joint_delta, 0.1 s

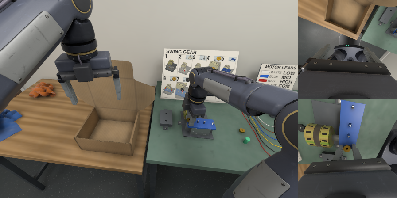R joints -32 12 -34 96 -15 74 -83, 419 -270 76, 0 -1 -100, -100 8 0, 30. L joints -50 19 -12 58 -13 115 33, 369 77 300, 0 0 -100, 0 -100 0, 110. Torso joints 360. Base. Camera 56 -16 535, 76 -14 -64, -18 -98 0

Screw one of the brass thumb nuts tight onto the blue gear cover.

R529495537502491499276473 B500500500
